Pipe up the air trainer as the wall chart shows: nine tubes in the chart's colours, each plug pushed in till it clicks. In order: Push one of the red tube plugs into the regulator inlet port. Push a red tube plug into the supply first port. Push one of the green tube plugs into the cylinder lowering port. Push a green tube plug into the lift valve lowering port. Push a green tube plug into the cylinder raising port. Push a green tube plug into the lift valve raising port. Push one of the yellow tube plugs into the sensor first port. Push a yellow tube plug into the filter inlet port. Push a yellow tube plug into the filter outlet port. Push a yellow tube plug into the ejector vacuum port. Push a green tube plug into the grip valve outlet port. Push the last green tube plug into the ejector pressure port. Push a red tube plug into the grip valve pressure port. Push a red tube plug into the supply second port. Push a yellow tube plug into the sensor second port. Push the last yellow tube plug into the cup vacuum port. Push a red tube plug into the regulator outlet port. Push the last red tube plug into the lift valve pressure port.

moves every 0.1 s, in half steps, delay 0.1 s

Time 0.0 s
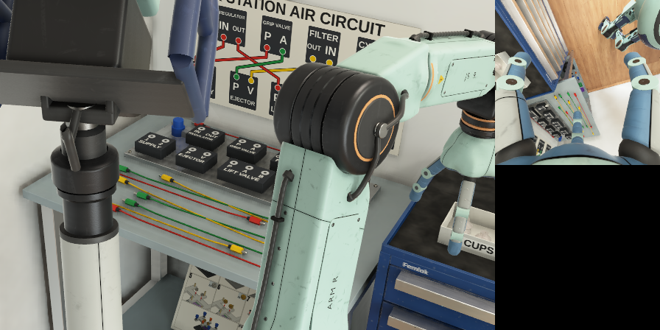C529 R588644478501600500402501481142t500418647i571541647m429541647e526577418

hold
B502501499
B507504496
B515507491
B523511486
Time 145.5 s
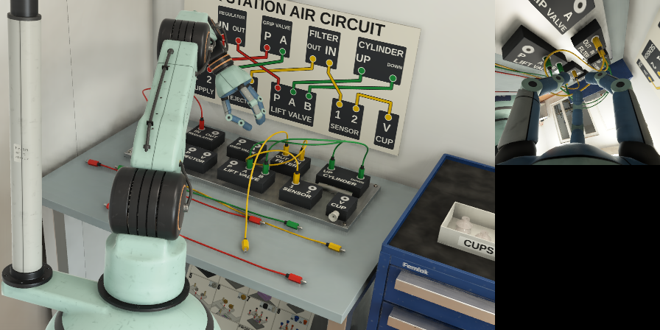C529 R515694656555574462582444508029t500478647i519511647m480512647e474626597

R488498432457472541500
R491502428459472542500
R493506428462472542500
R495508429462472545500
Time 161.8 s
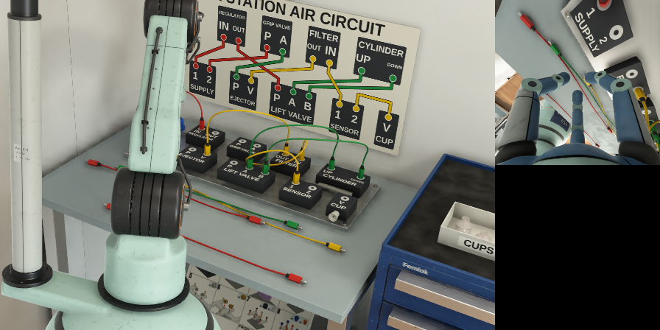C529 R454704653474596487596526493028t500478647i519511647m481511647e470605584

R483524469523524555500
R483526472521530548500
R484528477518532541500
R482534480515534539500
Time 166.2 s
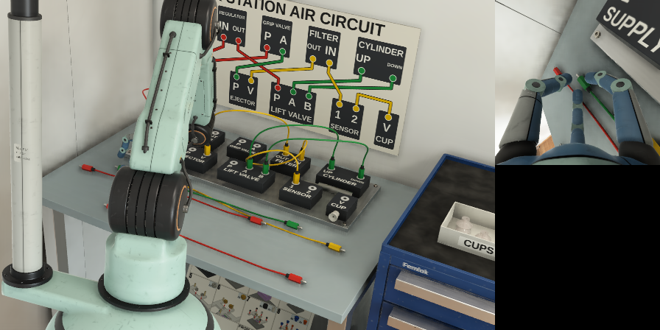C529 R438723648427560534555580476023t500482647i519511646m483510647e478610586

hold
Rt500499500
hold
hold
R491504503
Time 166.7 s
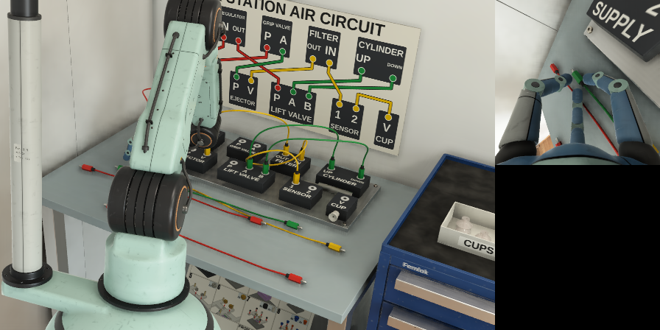C529 R438723647427560533555580476021t500482646i516509647m484509647e479610586

R481510506501500503500
R481512506
R484514506
R491514503
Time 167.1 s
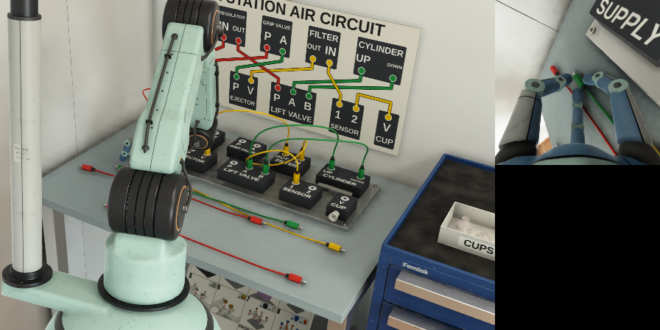C529 R435725649426559533554581476021t500482646i516509647m484509647e477612589

R496510502
R499508502m500502500
R497508501t500504500i497500500m504501500
R496510502t500506498i493498497m509498497
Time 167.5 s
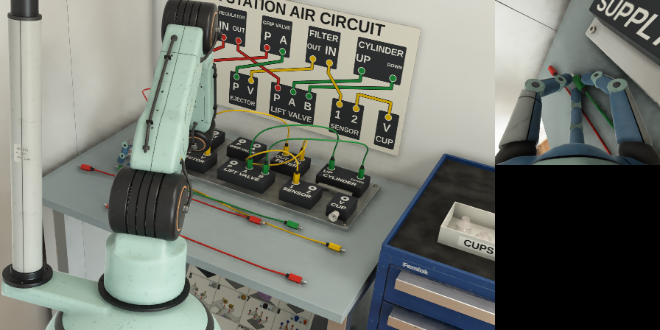C529 R435727649426559533554581476018t500482646i515506646m484506646e477613589

R496510502502500501500t500513494i484494492m517493491
Rt500519490i476489485m525489484
Rt500519488i472488480m528489479
Rt500516490i474489481m527491481
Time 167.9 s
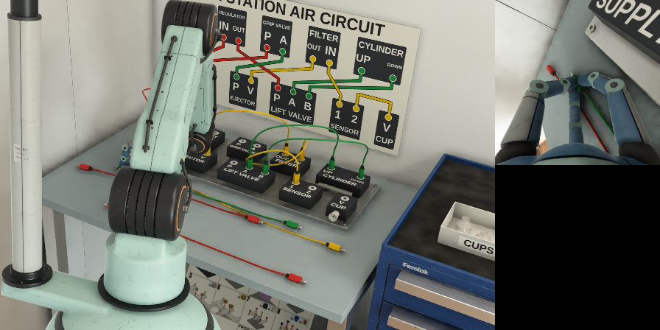C529 R434727649426558533554581477003t500492642i510501643m489500643e477614590

hold
Rm528491481
hold
hold
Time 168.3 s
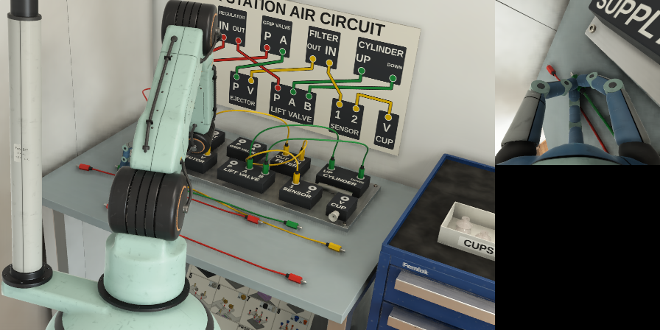C529 R434727649426558533554581477003t500493642i510501643m489500644e477614590

R499486502
R501466503
R511436505500494493500
R527416511501484484500
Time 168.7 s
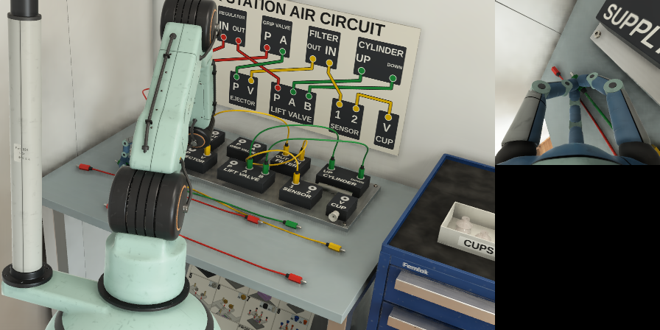C529 R435720650427560532556580478002t500494642i510502644m489500644e476608585

R544420520504476473500
R559434528502470465500
R569448530498468457500
R575456532495472453500
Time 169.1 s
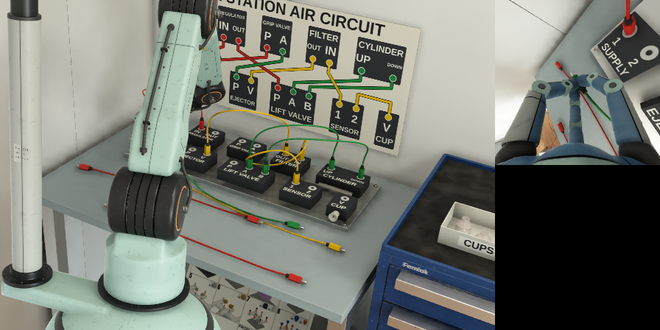C529 R445707653436574521574567491002t500494642i510502644m489500644e477601579

R583460535493476449500
R589464536489480444500
R595468538486486439500
R598476538483492435500
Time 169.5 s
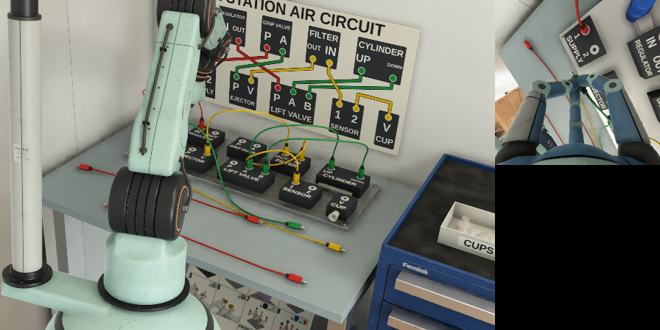C529 R465698661466594508594534502002t500495641i510502644m489500644e476601579

R602482535485496434500
R600492531486500435500
R600500527487506433500
R600508527488508432500
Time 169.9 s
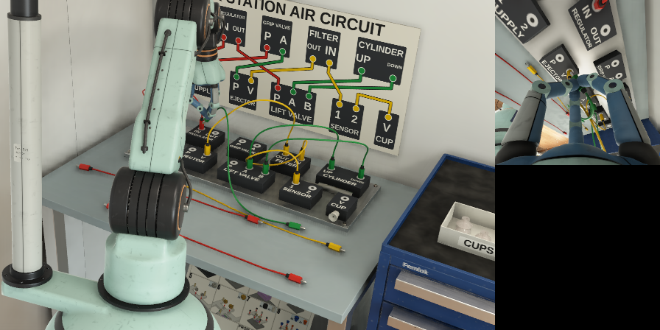C529 R488695668514599497599486502002t500495641i510502644m489500644e474608586

R595518524490508433500
R589530522492508437500
R575546517495506443500
R557556512495504453500
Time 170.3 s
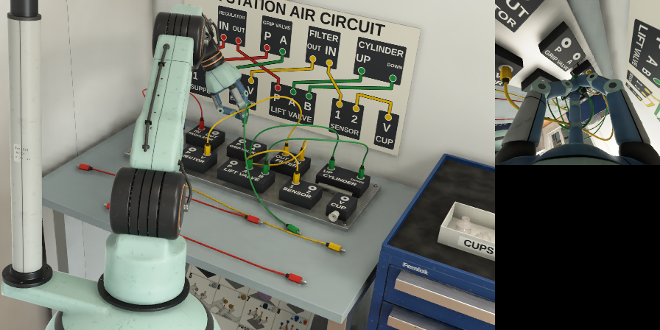C529 R510699673556582489582443497002t500495641i510502644m489500644e471622596

R531550504496502473500
R509540501
R501526498
R498516499500498500500
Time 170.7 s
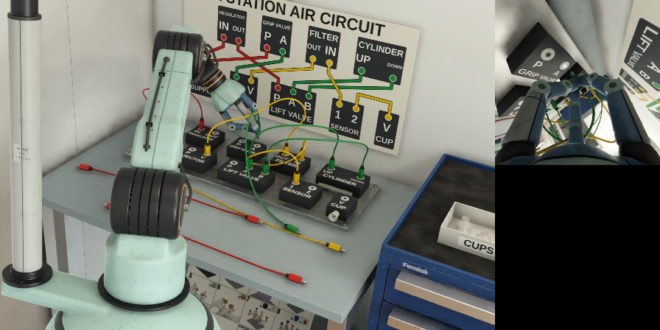C529 R516708674568572486572431497002t500495641i510502644m489500644e470634601

R500508500
hold
R500502500
hold
hold
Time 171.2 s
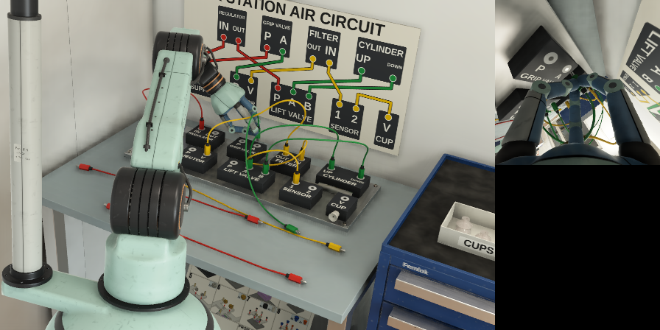C529 R516709674568572487572431497002t500495641i510502644m489500644e470634601

hold
R499506497497496501500
R498510496494494501500
R498512499496496499500
R500512500
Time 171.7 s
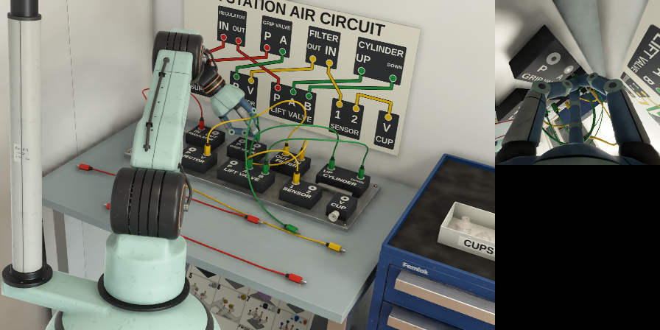C529 R516710674569572487572431501002t500495641i510502644m489500644e470634601

R500512500
R500512500
hold
hold
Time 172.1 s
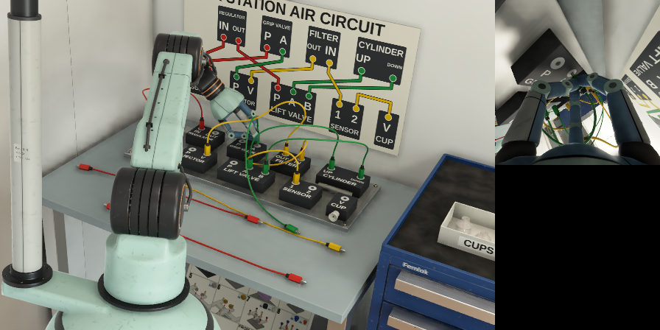C529 R516713674569571487572430501002t500495641i510502644m489501644e470636602

hold
R500508500
R499514502
R499518502
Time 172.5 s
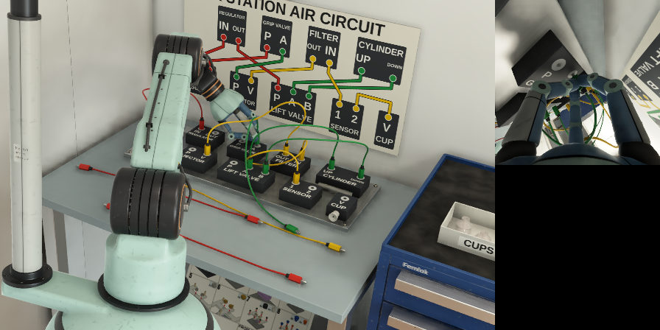C529 R516714674569571487572430501001t500495641i510503644m489501644e470636602

R497518501
R497520501i474487480m528489479
R500522500t500511493
hold
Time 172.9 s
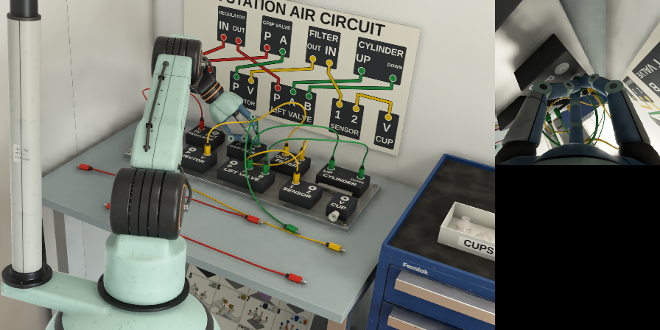C529 R516716674570571487571430501000t500498640i509505644m489502645e470637603

hold
Rt500509494
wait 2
R499506502
R499500502t500502498i482490487m520492486
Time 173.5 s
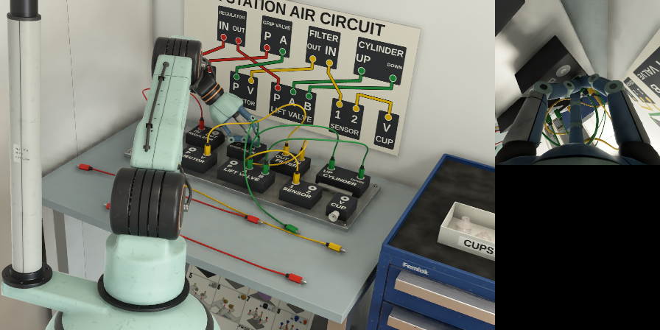C529 R516716674570571487571430501000t500498640i509505644m489502645e470637603

R499496502t500490503i497499497m505501496
R499492502t500481506i508506502m493508501
Rt500482506i510508503m491509502
Ri511509504m490510503
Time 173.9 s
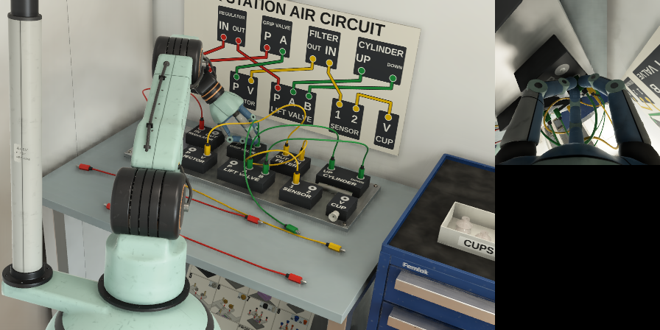C529 R516715674569571487572431501011t500486644i512506644m486504644e470637602

Rt500493503i506504502m493509502
Rt500493503m499504501
Rt500492503i500499500m501500500
Rt500491503
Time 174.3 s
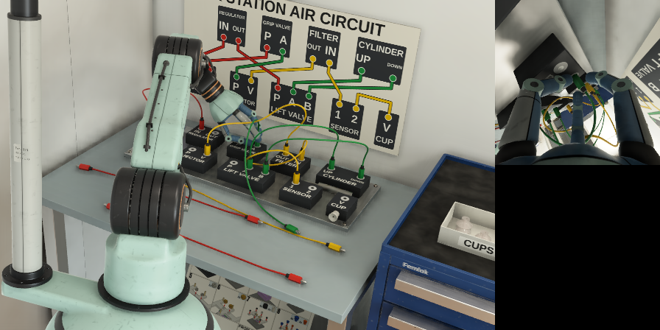C529 R516714674569571487572431501027t500483645i520512647m479513647e470636602

Rt500490503
Rm501499500
Rt500489504
Rt500488504
R496504499
R487494501t500487504
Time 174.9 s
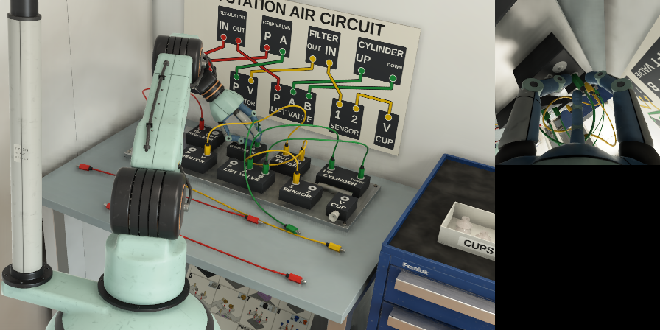C529 R516714674569571487572430501026t500481645i520511647m481511647e470636602

R472478505t500487504
R449450511t500489503
R431426509496498502500t500497501
R437416479478490504500t500506499
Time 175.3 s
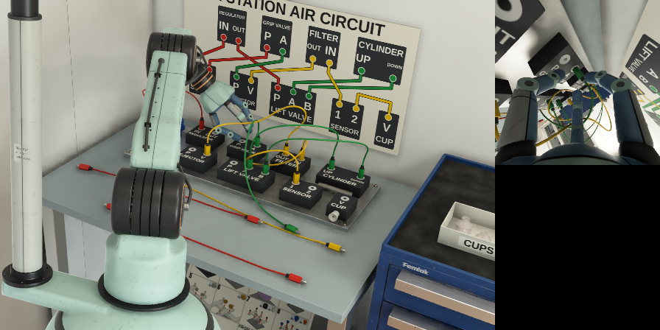C529 R505704675569572487572431503035t500469649i520511647m481511647e465633601

R458418445459480506500t500509498
R485436419449474511500
R504456406441472516500
R518474399439472519500
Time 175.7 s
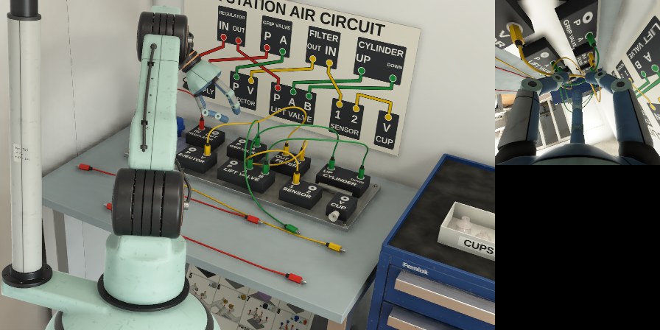C529 R501690659567569474573444539029t500477647i520511647m481511647e464618594

R525486399442474521500
R530494395444474525500
R532502396446472526500
R534508400446472529500
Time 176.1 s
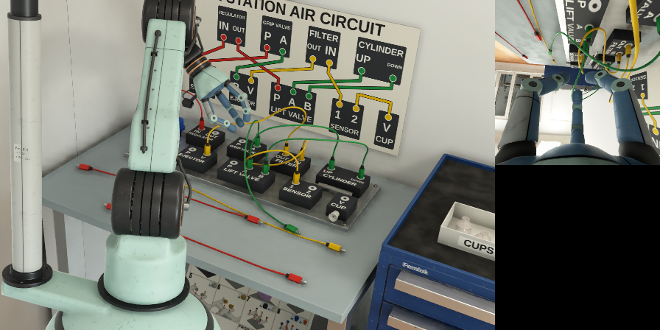C529 R506688640564567462569474568029t500477647i520511647m481511647e467609587

R536514404445472531500
R538520409447470532500
R536524418450470534500
R535530427452468535500
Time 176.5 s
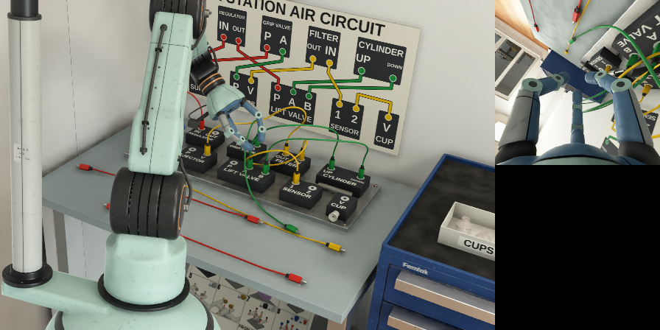C529 R514692617559563449548523584029t500477647i520511647m481511647e473601580

R534534436455468535500
R532536447456466536500
R529540457458466537500
R526544465460464538500
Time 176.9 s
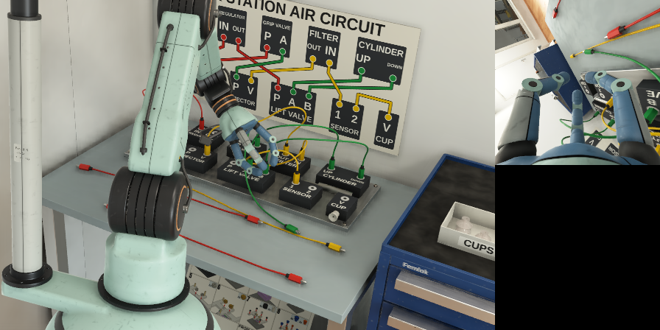C529 R521699606557560444520556580029t500477647i520511647m481511647e476601579

R526548472460462538500
R527550475461462536500
R525552478464464536500
R522554481469466532500
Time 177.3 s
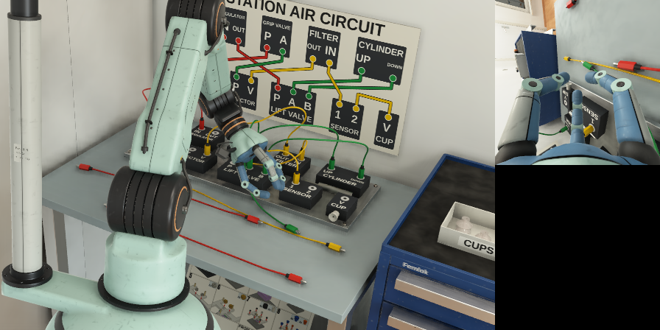C529 R527709600557558441481578559029t500477647i520511647m481511647e480606583

R520554485475470526500
R517544485485484514500
R513532487
R508518491
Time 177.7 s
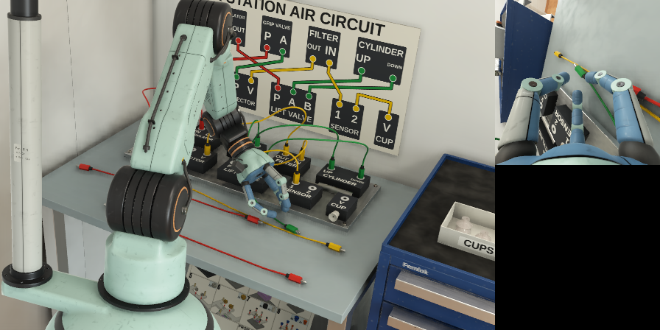C529 R531721596557557441460582541029t500477647i520511647m481511647e484612587

R504508498
hold
hold
hold
R498502503500498500500t500507500i495498500m505497500
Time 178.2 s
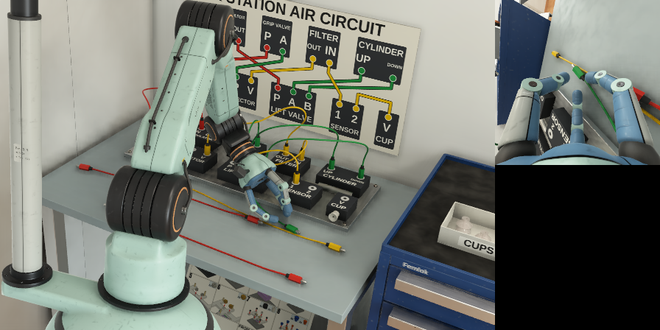C529 R532722596557557441461582541029t500477647i520511647m481511647e484613588

R495504504500496500500
R494508505500496500500i495497500m505497500
R495512507500496500500t500502499m502499499
R497516505t500506497i493496497m507496497
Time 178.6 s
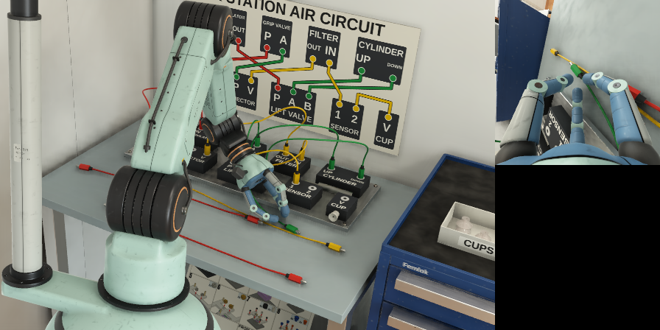C529 R531723597559557443460582540017t500484647i515509647m485508647e484613588

R498518503t500502499i499499499m501499499
R499518502t500505498i494497497m506497497
R500516500t500505498i494498497m507497497
R499512497t500499499i499503499m501500498
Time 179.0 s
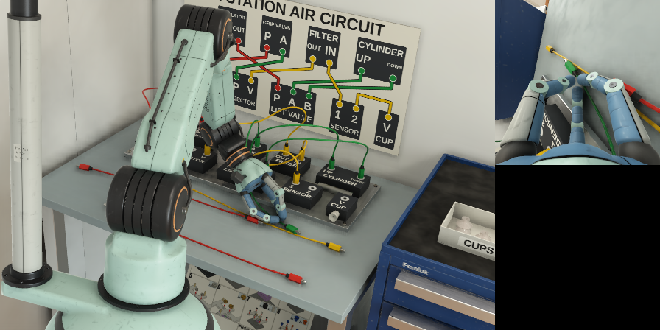C529 R530726598559557443459582540007t500488645i510500643m490506645e484616590

R499506497t500487501i512511503m489506502
R499504494t500481502i518517505m481511504
R497504493t500483502i520519505m481511503
R496504495i520521505m484510502
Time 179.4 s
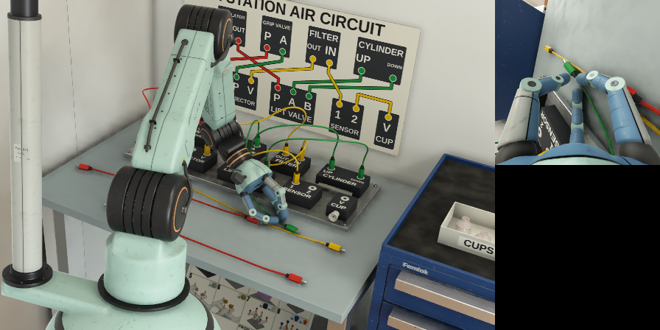C529 R530726597559558443458582540024t500475646i515500643m483509645e484616590

R498506499i517521503m486510501
R500504500i512519502m487511502
R498504499i510515501m487512502
R498504499i509515502m488512502
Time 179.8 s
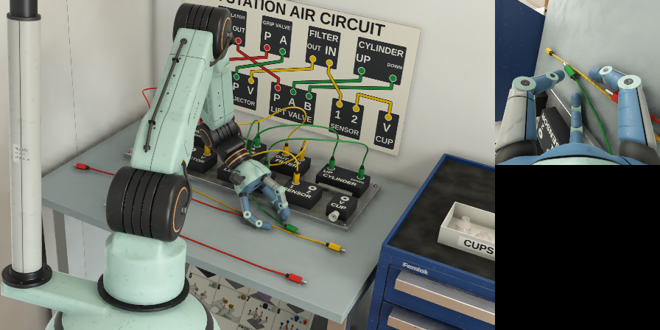C529 R530726596559558444459582540044t500469647i529512645m474512645e483615589

R499504497i508515502m490512502
R499504497i506515502m491512502
R499506497i506515503
R498506496m494511502
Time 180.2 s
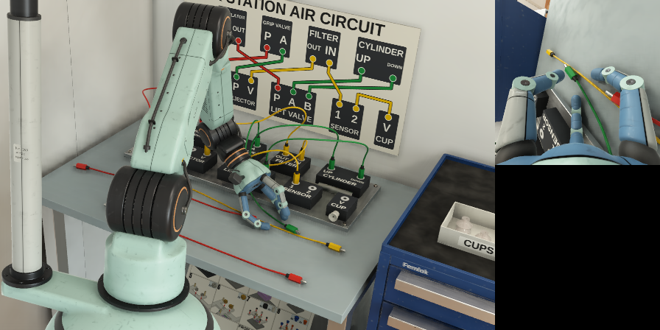C529 R529725595559557443459582540049t500469647i529515645m470515646e483614589

R498504496i506514503m495511502
R499500497m496511502
R499494497t500507500i500505503m502505502
R498488499t500513500i492495501m510496501
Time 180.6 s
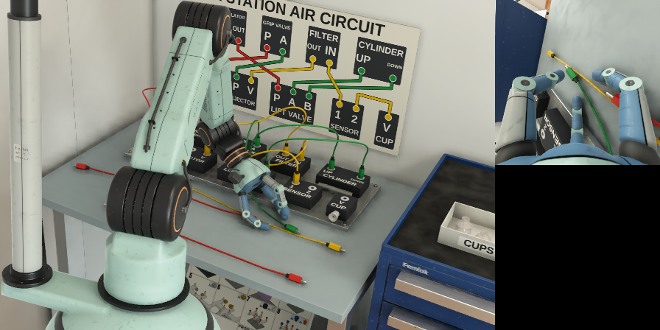C529 R529724595559557443459582540052t500469647i529518647m468518647e483614588

R501484498i490492500m511493500
R509490497t500506500i488489499m512491499
R518498495t500502500i494494499m507495499
R521506495i495497499m506496499
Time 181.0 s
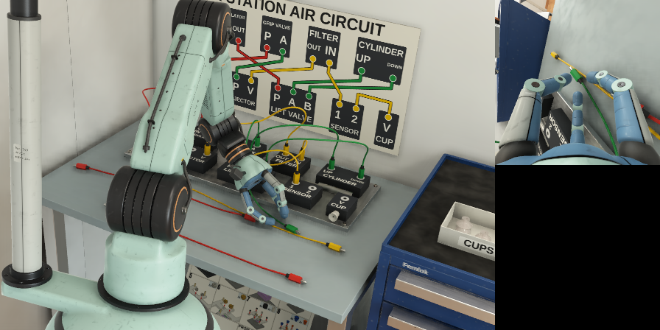C529 R530722594559557443459582540028t500481647i519511647m479513647e483612587

R519510496t500503499i496498498m504498498
R511506498t500501500i498499500m503498500
hold
R500500500t500499500
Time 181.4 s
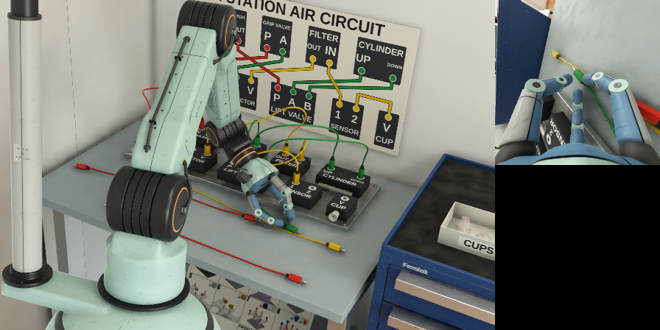C529 R534723594559557443459582540020t500483647i516509646m483510646e485613587

hold
hold
R500498500509498511500t500503499i496498498m504498498
R499496502520498521500t500511496i486492493m514492493
R499496502525498527500t500504499i495497498m505497498
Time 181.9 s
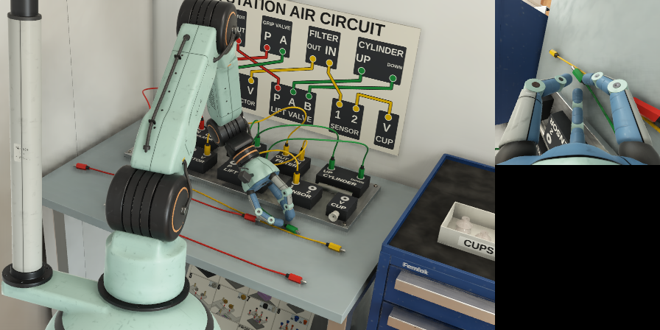C529 R534723594556563447454578543017t500483646i514508646m486509646e486611586

R498498503525498527500t500510495i486492492m514492492
R499500504523498523500t500499501i501500501m499500501
R501506503519498518500t500507497i491495495m509495495
R500514500509498511500t500496502i503503503m496503503
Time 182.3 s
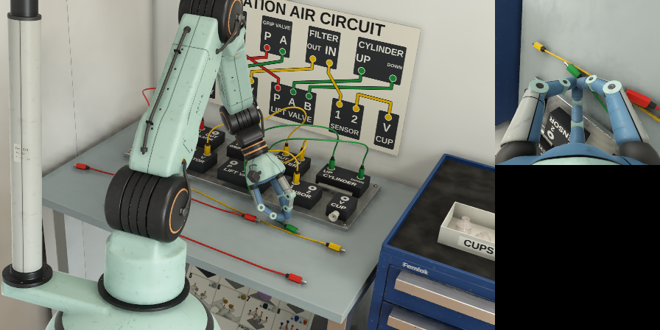C529 R533724595543581461440558555001t500490644i507503643m493503643e488601575

R500518500t500503499i495498498m505498498
R500516500t500496503i506504504m495504504
R500510500t500490502i511507503m490506503
R499504497t500477502i521513503m479513503
